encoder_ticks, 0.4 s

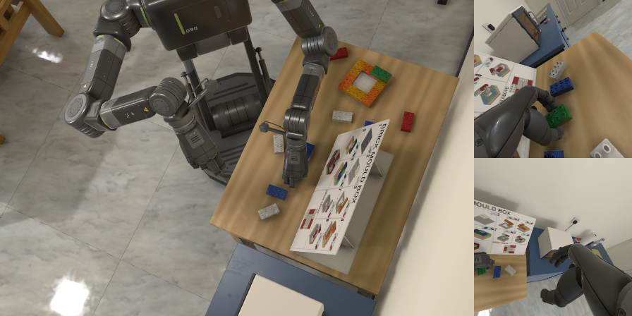R joints 96 28 -62 96 69 -96 46, 511 -82 447, 0 0 -100, 97 26 0, 54, tips 15 12 124, 23 81 125, 6 81 125, -10 40 66, -22 39 59. L joints 21 21 -32 97 23 -66 10, 481 119 21, 0 0 -100, -91 41 0, 38, tips 15 -21 124, 24 -73 125, 6 -73 125, -10 -40 66, -22 -39 59. Torso joints 353. Base. Camera 1061 42 1801, -36 -4 -93, 27 95 -15
3139,2371,1339,3136,2828,959,2574,54,15,12,124,23,81,125,6,81,125,-10,40,66,-22,39,59,2283,2288,1681,3149,2304,1299,2158,38,15,-21,124,24,-73,125,6,-73,125,-10,-40,66,-22,-39,59,353,0,0,2048

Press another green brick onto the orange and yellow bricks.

3139,2371,1339,3135,2828,959,2574,54,15,12,124,24,82,125,6,81,125,-10,40,66,-22,40,59,2285,2287,1680,3146,2305,1299,2157,13,16,-40,120,23,-62,124,6,-63,123,-10,-40,64,-21,-39,59,353,0,0,2048
